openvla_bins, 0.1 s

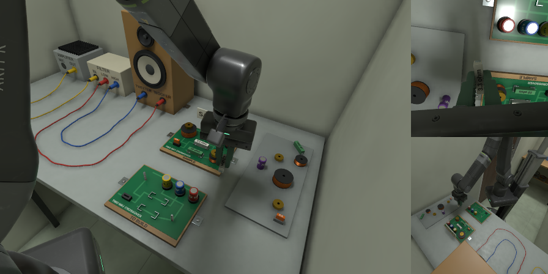R 44 57 546, -4 75 66, -96 -22 19, 11. Base. Camera 1310, 5 -75 -66

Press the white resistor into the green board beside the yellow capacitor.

113 131 124 133 103 107 1 128 128 128
